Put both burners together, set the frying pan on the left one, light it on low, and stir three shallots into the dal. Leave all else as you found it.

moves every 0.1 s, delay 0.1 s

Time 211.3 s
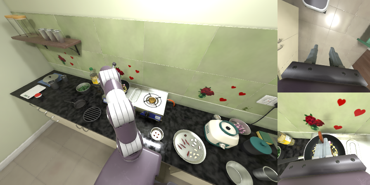C546 R451635430513563577599496486004e467565328 L374669215493600502474500403039e415554204 E431546

R482499467
R472499471
R465500477
R461501487
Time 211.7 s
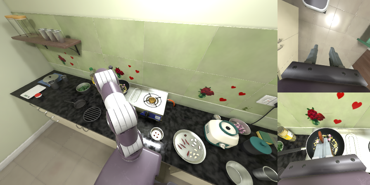C546 R442635418514563577599496486004e463563322 L374669215493600502474500403039e415554205 E431546

R460499499
R467499513
R476499525
R490498534
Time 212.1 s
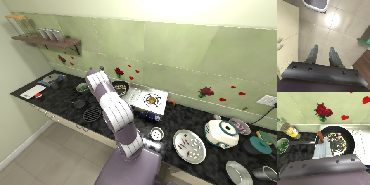C546 R428636420515564576599495485004e455569327 L374669215493600502474500403039e416554205 E431546

R503498539
R517498540
R528498537
R538498529
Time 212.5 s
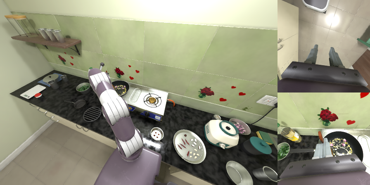C546 R430636436514564575599496485004e456575337 L375669215493600502474500403039e416554204 E431546

R544498520
R545498507
R542498495
R534498482
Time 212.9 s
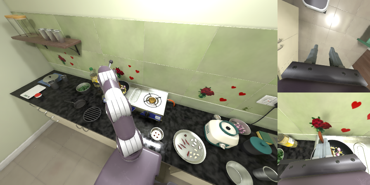C546 R446635442513563576599496486004e465572337 L374669215493600502474500403039e415554204 E431546

R525499472
R512499464
R499499459
R485499459
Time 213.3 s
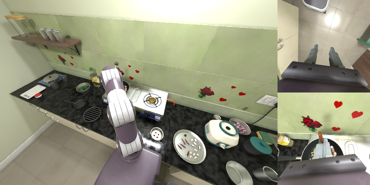C546 R454635431513563577599496486004e469565327 L374669215493600502474500403039e415554204 E431546

R474499462e492496476 Le499500500
R465499469
R459499478
R457499491500500500500
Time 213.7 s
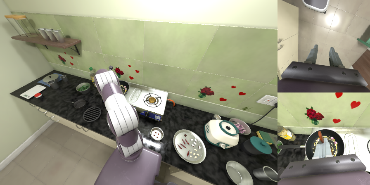C546 R443635417514563576599496486004e464564320 L374669215493600502474500403039e415553205 E431546

R461499501
R476500503
R491499501
hold
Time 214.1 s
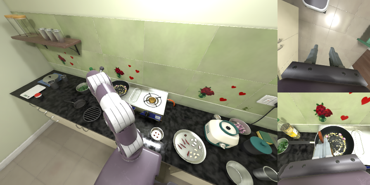C546 R430635417515563576599494485004e458567322 L374669215493600502474500403039e416553204 E431546

hold
hold
hold
hold
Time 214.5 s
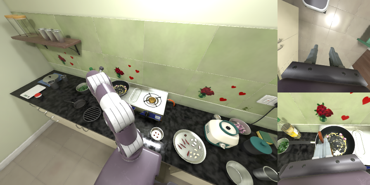C546 R430635417514563577599495486004e458567322 L374669215493600502474500403039e415553205 E431546

hold
hold
hold
hold
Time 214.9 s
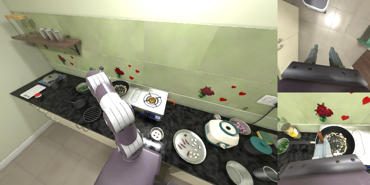C546 R430635417514563577599495486004e458567322 L374669215493600502474500403039e415553204 E431546

hold
hold
hold
hold
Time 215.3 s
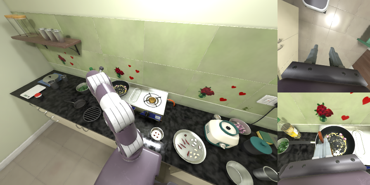C546 R430635417514563577599495486004e458567322 L374669215493600502474500403039e415553204 E431546

hold
hold
hold
hold
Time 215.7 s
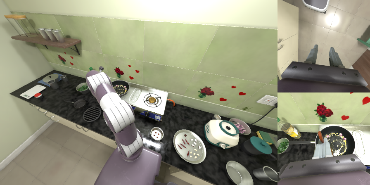C546 R430635417514563577599495486004e458567322 L374669215493600502474500403039e415553204 E431546

hold
hold
hold
hold
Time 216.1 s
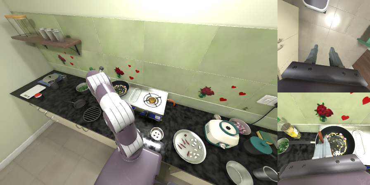C546 R430635417514563577599495486004e458567322 L374669215493600502474500403039e415553204 E431546

hold
hold
hold
hold
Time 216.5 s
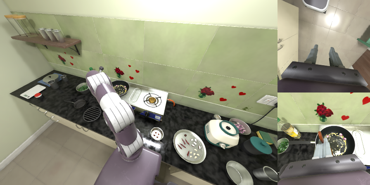C546 R430635417514563577599495486004e458567322 L374669215493600502474500403039e415553204 E431546

hold
hold
hold
hold
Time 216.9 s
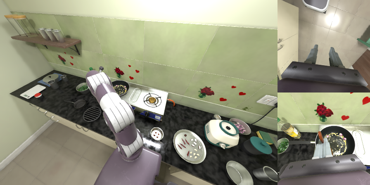C546 R430635417514563577599495486004e458567322 L374669215493600502474500403039e415553204 E431546

hold
hold
hold
hold
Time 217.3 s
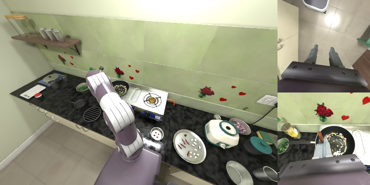C546 R430635417514563577599495486004e458567322 L374669215493600502474500403039e415553204 E431546

hold
hold
hold
hold
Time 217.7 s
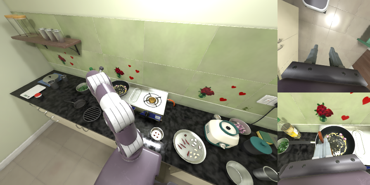C546 R430635417514563577599495486004e458567322 L374669215493600502474500403039e415553204 E431546

hold
hold
hold
hold
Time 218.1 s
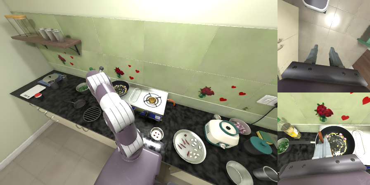C546 R430635417514563577599495486004e458567322 L374669215493600502474500403039e415553204 E431546

hold
hold
hold
hold
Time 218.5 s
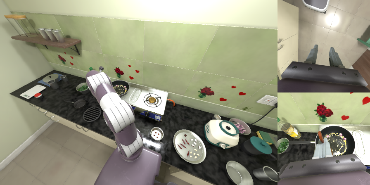C546 R430635417514563577599495486004e458567322 L374669215493600502474500403039e415553204 E431546

hold
hold
hold
R497499511
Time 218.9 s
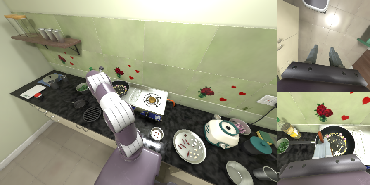C546 R430635417514563577599495486004e458567322 L374669215493600502474500403039e415553204 E431546

R495499526
R497499539
R501499545
R508499545
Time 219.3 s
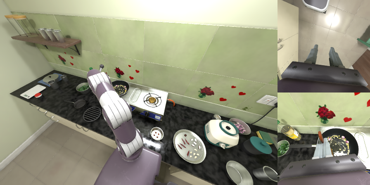C546 R429635429515564576599495485004e455573332 L374669215493600502474500404039e415553205 E431546

R515499540
R526498532
R535498524
R542499513
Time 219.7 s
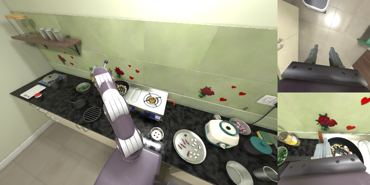C546 R436635444514563576599496485004e459578341 L375669215493600502474500403039e415553204 E431546

R544499500
R542499486
R537499475
R528500466
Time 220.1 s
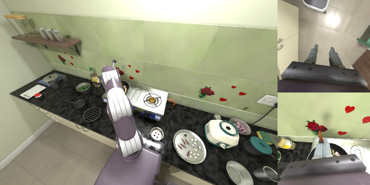C546 R453635443513562577599496486004e468571336 L374669215493600502474500403039e415553204 E431546

R517500460
R502500458
R489500460
R476500466
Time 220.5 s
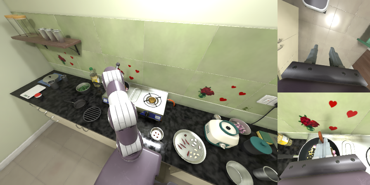C546 R457635428513562577599496486004e471565324 L374669215493600502474500403039e415553205 E431546

R467500474
R460500487
R457500499
R458499512
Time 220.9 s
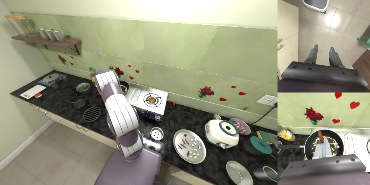C546 R443635419515563576599495485004e463565323 L374669215493600502474500403039e415553205 E431546

R463499522
R474499532
R485499538
R499498540
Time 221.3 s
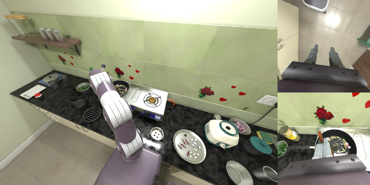C546 R430635430515564575599494485004e456573333 L374669215493600502474500404039e415553205 E431546

R512498539
R525498533
R535498525
R542499513
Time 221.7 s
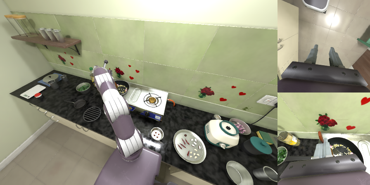C546 R436635444514564576599495485004e459578341 L375669215493600502474500403039e415553204 E431546

R545499500
R543499486
R538499476
R528500466
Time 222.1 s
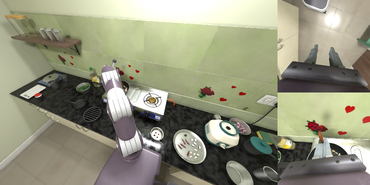C546 R453635443513562577599496486004e468571336 L374669215493600502474500403039e415553204 E431546

R517500460
R502500458
R490500460
R477500466
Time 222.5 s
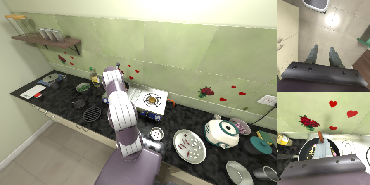C546 R457635428513562577599496486004e471565324 L374669215493600502474500403039e415553205 E431546

R467500475
R461500491e482509498 Le499500500
R460500506
R467499518
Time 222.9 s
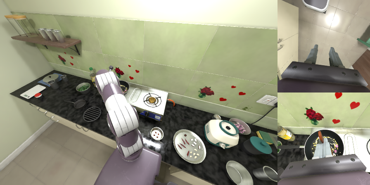C546 R443635421515563576599495485004e464567323 L374669215493600502474500403039e415553205 E431546

R477499525
R489499528
R500499527
R510498523
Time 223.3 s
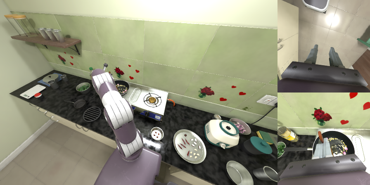C546 R435635430515564576599495485004e459572331 L374669215493600502474500403039e415553205 E431546

R516498517
R518499508
R517499501
R512499498
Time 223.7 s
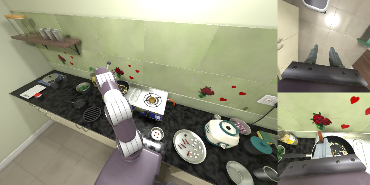C546 R441635436514563576599496486004e462572333 L374668215493600502474500403039e415553204 E431546

hold
hold
hold
R502499499
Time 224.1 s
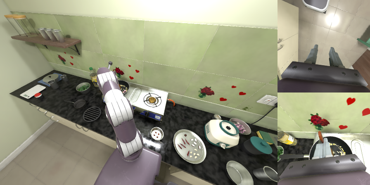C546 R443635436514563576599496486004e463572333 L374668215493600502474500403039e415553205 E431546

R502499499
hold
hold
hold
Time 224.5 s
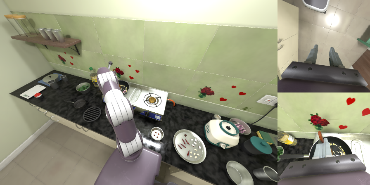C546 R443635436514563576599496486004e463572333 L374668215493600502474500403039e415553205 E431546

hold
hold
hold
hold
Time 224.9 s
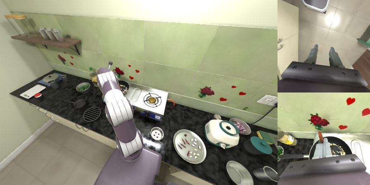C546 R443635436514563576599496486004e463572333 L374668215493600502474500403039e415553205 E431546

hold
hold
hold
hold
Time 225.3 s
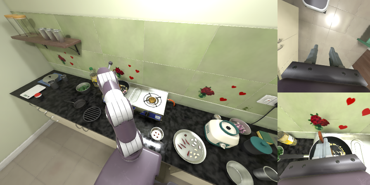C546 R443635436514563576599496486004e463572333 L374668215493600502474500403039e415553205 E431546

hold
hold
hold
hold
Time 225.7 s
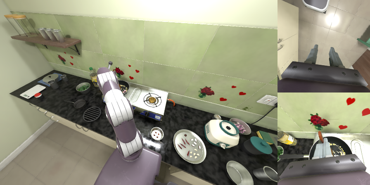C546 R443635436514563576599496486004e463572333 L374668215493600502474500403039e415553205 E431546

hold
hold
hold
hold
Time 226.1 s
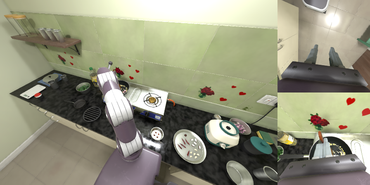C546 R443635436514563576599496486004e463572333 L374668215493600502474500403039e415553205 E431546

hold
hold
hold
hold
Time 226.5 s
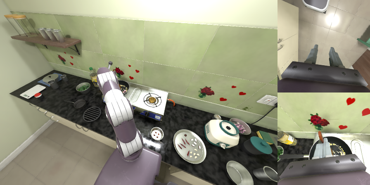C546 R443635436514563576599496486004e463572333 L374668215493600502474500403039e415553205 E431546

hold
hold
hold
hold
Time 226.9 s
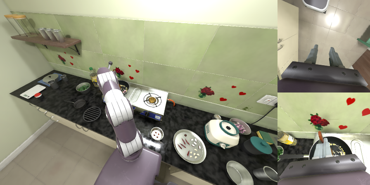C546 R443635436514563576599496486004e463572333 L374668215493600502474500403039e415553205 E431546

hold
hold
hold
hold
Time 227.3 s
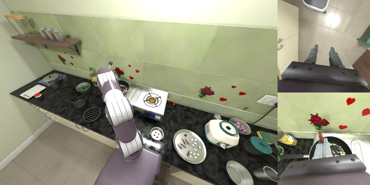C546 R443635436514563576599496486004e463572333 L374668215493600502474500403039e415553205 E431546

hold
hold
hold
hold
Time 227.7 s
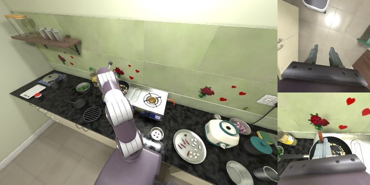C546 R443635436514563576599496486004e463572333 L374668215493600502474500403039e415553205 E431546

hold
hold
hold
hold
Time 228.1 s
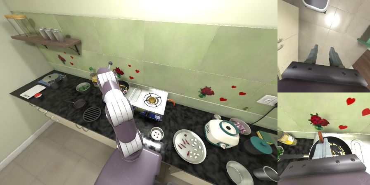C546 R443635436514563576599496486004e463572333 L374668215493600502474500403039e415553205 E431546

hold
hold
hold
hold
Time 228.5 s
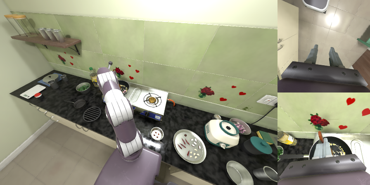C546 R443635436514563576599496486004e463572333 L374668215493600502474500403039e415553205 E431546

hold
hold
hold
hold
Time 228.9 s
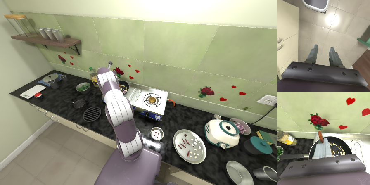C546 R443635436514563576599496486004e463572333 L374668215493600502474500403039e415553205 E431546

hold
hold
hold
hold
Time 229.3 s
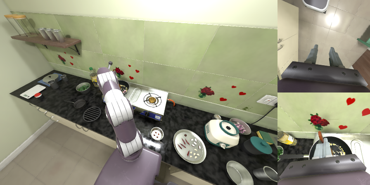C546 R443635436514563576599496486004e463572333 L374668215493600502474500403039e415553205 E431546

hold
hold
hold
hold
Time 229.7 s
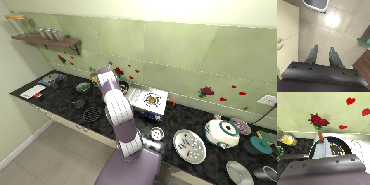C546 R443635436514563576599496486004e463572333 L374668215493600502474500403039e415553205 E431546

hold
hold
hold
hold
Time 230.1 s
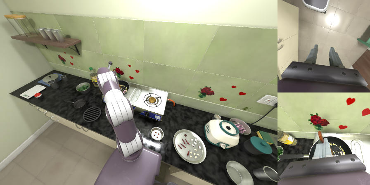C546 R443635436514563576599496486004e463572333 L374668215493600502474500403039e415553205 E431546

hold
hold
hold
hold
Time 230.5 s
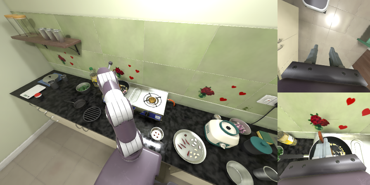C546 R443635436514563576599496486004e463572333 L374668215493600502474500403039e415553205 E431546

hold
hold
hold
hold
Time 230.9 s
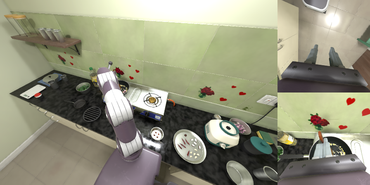C546 R443635436514563576599496486004e463572333 L374668215493600502474500403039e415553205 E431546

hold
R506498499500499504500
R512498499500499508500
R517497498499499511500
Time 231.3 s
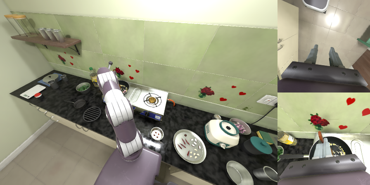C546 R444634436511563576599499486004e466570332 L374669215493600502474500403039e415553204 E431546

R518498498499498512500
R519500498499498513500
R521501497500499514500
R523504496500500515500
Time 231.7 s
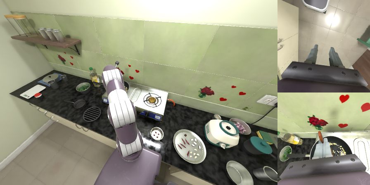C546 R451634436497565576598518489004e473566331 L374668215493600502474500403039e415553205 E431546

R524506495500500516500
R525509493500501516500
R526511492500502516500
R525514490500502516500
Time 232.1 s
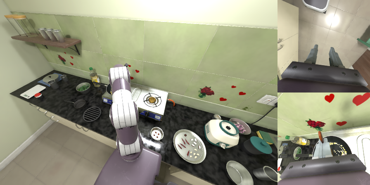C546 R461635434482559578590543489004e482563331 L374668215493600502474500403039e415553205 E431546

R524517489501502516500
R523520488501503517500
R521522487500504516500
R519523487500504515500
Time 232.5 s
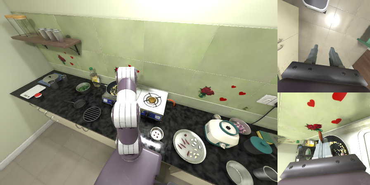C546 R471640430470548582573567487004e489565332 L374668215493600502474500403039e414553205 E431546

R516525487501504514500
R514526487502504513500
R512526486502504512500
R510526486502504510500
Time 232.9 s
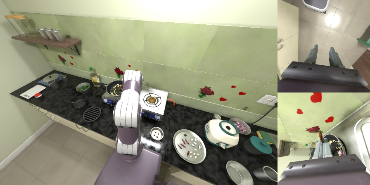C546 R478648425465535587552585487004e494572335 L374668215493600502474500403039e414553205 E431546

R507526486501504509500
R504525486501504508500
R503524487502504506500
R502522487502503504500
